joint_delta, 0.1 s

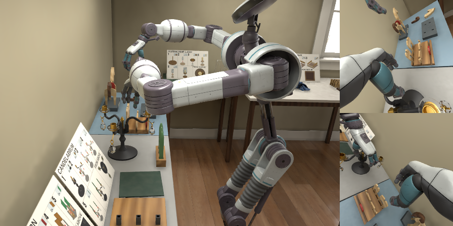R joints -38 95 60 105 103 -58 -14, 623 -490 1171, -1 0 -100, 85 53 0, 50, tips 21 23 153, 30 93 154, 6 93 155. L joints 97 15 -88 101 57 -65 30, 635 -226 1038, 10 11 -99, -52 85 4, 78, tips 22 -9 153, 34 -107 154, 9 -108 155. Torso joints 524. Base. Camera 563 1438 1653, -8 -92 -37, -100 7 4

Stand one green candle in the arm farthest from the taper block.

R500501500497503499498501t500499500 L507551516554633538322501t500499500i500501500m500500500 B500500500
